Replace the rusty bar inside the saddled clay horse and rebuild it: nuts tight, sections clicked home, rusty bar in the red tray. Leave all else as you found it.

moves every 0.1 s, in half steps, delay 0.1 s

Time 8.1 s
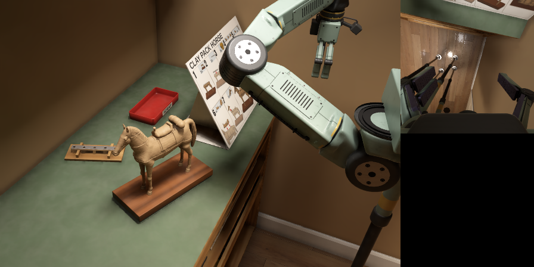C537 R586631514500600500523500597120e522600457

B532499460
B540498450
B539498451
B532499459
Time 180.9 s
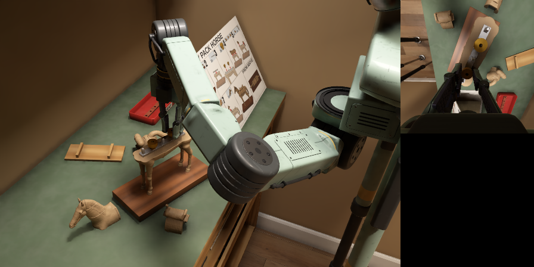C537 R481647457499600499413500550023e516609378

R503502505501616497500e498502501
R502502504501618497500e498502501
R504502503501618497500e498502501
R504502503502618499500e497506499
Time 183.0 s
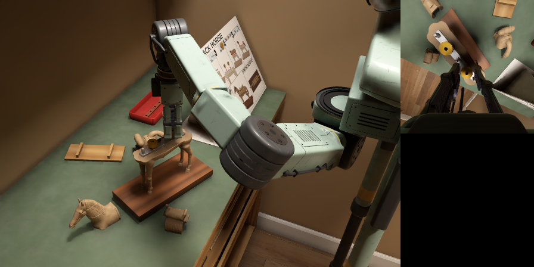C537 R482647458500600500478500598032e521601378

R500500500500382500500e499502498
R500500500500382500500e497506499
R499500498500384500500e500500500
R499498498500382500500e499502498
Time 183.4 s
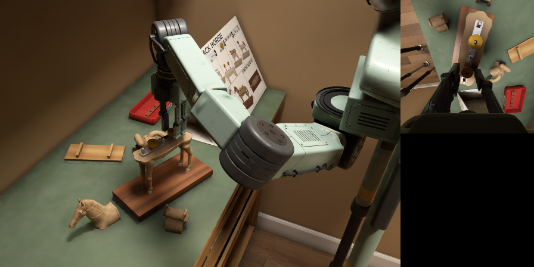C537 R481647458500600500410500544032e521601378

R502500499500384500500e502498499
R500500500500380500500e504494500
R500500500500382500500e500502500
R500500500500382500500e496508500
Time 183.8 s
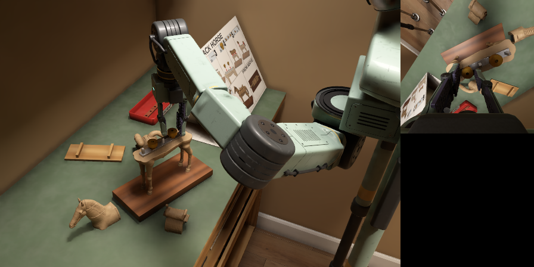C537 R481647458500600500409500458032e522600378

R500500500500382500500e500500500
R502500499500382500500e500500500
R502500499499382498500e501496502
R500500500499382498500e504492503
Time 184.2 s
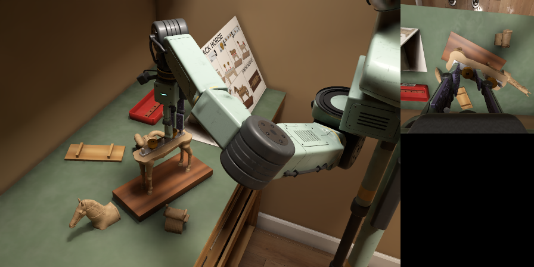C537 R482647458500600500476500403032e521601378

R500500500498382501500e498500501
R500500500498384501500e496506500
R501500502500384500500e500500500
R501500502500382500500e500502500
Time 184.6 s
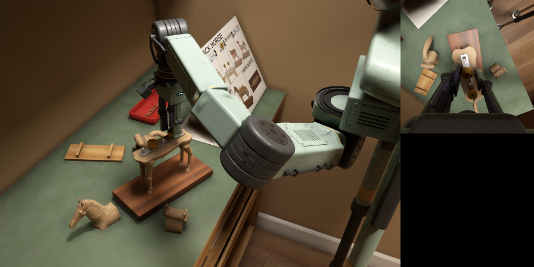C537 R482647458500600500561500421032e521600378

R500498500500382500500e510484502
R500500500500410500484
R500500500500458500500
hold
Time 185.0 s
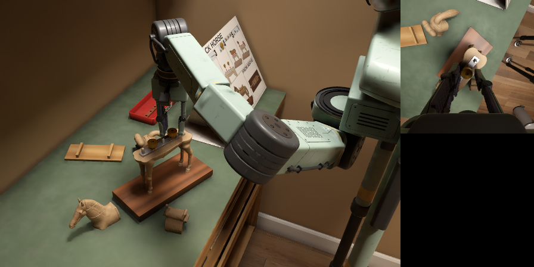C537 R482647458500600500600500491031e523597379

hold
R502500499500500500500
hold
hold
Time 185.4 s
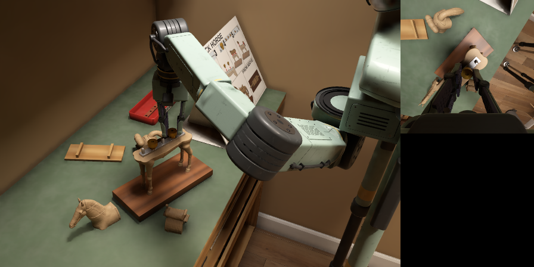C537 R482647458500600500600500496023e524596379

R500500500500500500490
R500500500500528500500
R500500500500574500500
R500500500500606500500e469554495
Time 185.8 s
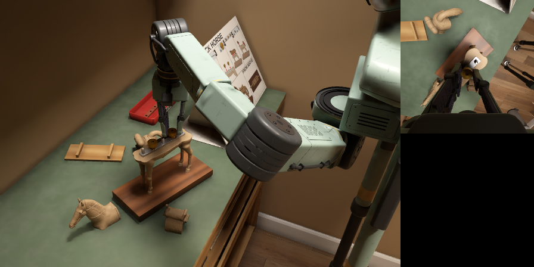C537 R482647458500600500599500487023e523597378

R500500500500618500500
R500500500502618499500
R500500500502618499500e490522498
R498500501500620500500e498502501
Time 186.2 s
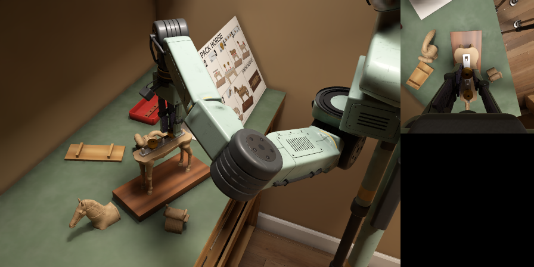C537 R482647458500600500557500418023e517609378

R498500501500616500500e498502501
R498500501500618500500e501496502
R499500503502616499500e502496499
R499500503502618499500e498502501
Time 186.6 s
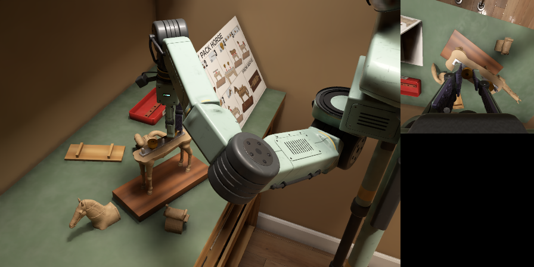C537 R482647457500600500471500404023e517609378

R499500503502620499500e498502501
R500500504502620499500e496508500
R500500504502620499500e498502501
R500500504502616499500e503494501
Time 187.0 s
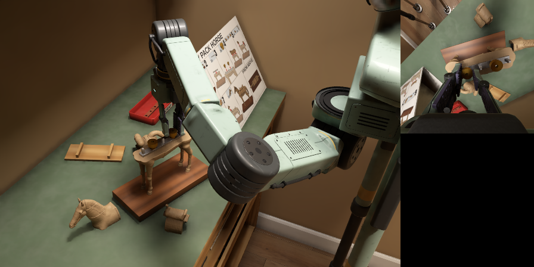C537 R481647457500600499407499464023e516610378

R500500504502618499500e498502501
R502500504502616499500e500500500
R503500505501620497500e495506503
R503500505501618497500e498502501
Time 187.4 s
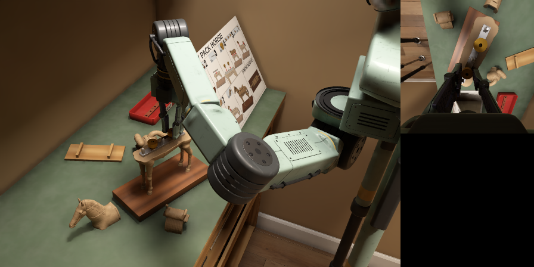C537 R481647457499600499413499550023e517609378

R503500505501616497500e503492501
R504500503501620497500e498500501
R504500503501618497500e500500500
R504500503501618497500e498502501
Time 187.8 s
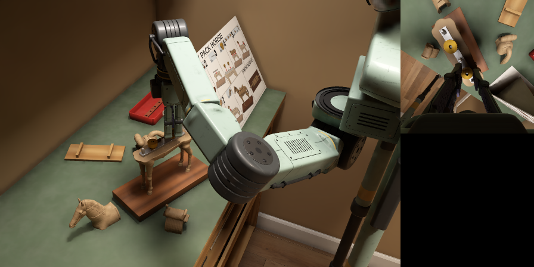C537 R481647458499600500485500599023e516609378

R504500503502616499500e498502501
R504500503500592500515
R503500501500544500509
R503500501
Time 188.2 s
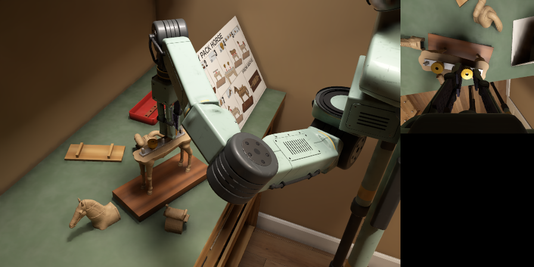C537 R481647458499600499562501578023e516610378

hold
R500500500502472499500
R500500500500424500500e521464497
R500500500500394500500
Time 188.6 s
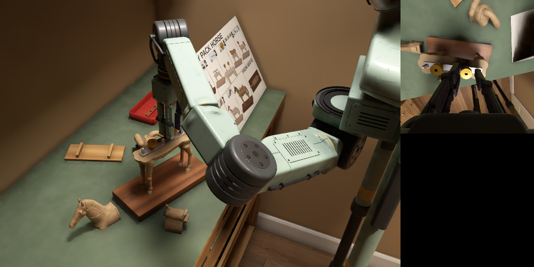C537 R482647458500600500559500581032e516610378

R500498500500384500500
R498498501500382500500e516472501
R500500500500382500500e502498499
R499500498500380500500e504496498
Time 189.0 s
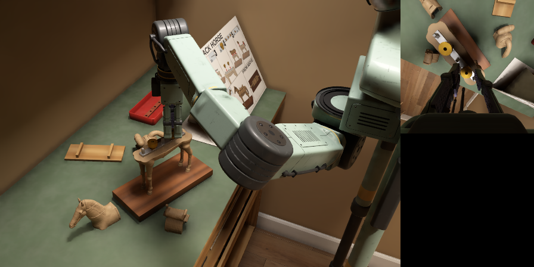C537 R482647458500600500480500598032e521601378

R499500498500380500500e504496498
R500500500500380500500e500502500
R500500500500384500500e500500500
R500500500500384500500e500500500
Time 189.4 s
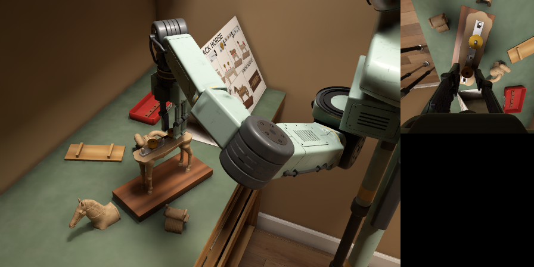C537 R482647458500600500410500544032e521601378

R502500499500382500500e497506499
R500500500500382500500e503496501
R499500498500382500500e503496501
R501500497500382500500e499504498
